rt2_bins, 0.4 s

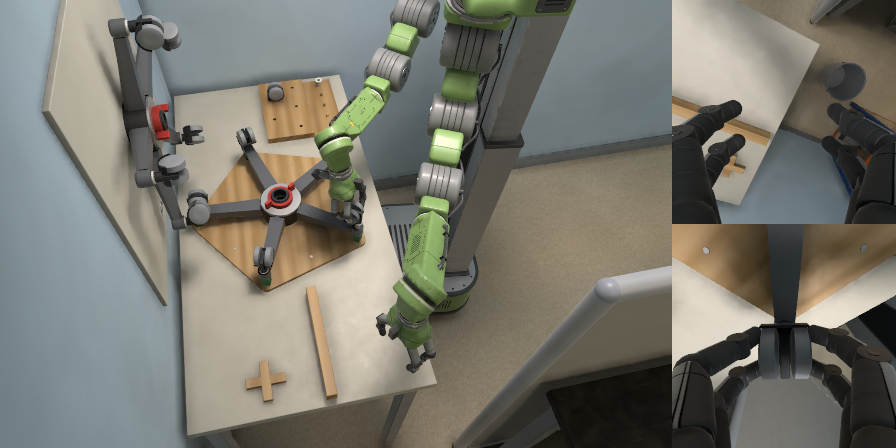R 326 289 126, -19 8 -98, -46 -89 1, 37, tips 18 -26 145, 18 28 146, -18 27 146, -18 -26 145. L 248 705 198, 0 0 -100, -51 86 0, 78, tips 18 47 146, 18 -47 147, -18 -47 146, -18 47 147. Base. Camera 426 1109 1259, -4 -57 -82, -100 6 1

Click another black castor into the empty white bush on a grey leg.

0 128 128 110 127 127 126 209 128 128 128 128 128 128 128 128 128 128 128 128 128 128 128 128 128 128 96 128 128 128 128 128 128 128 128 128 128 128 128 128 128 128
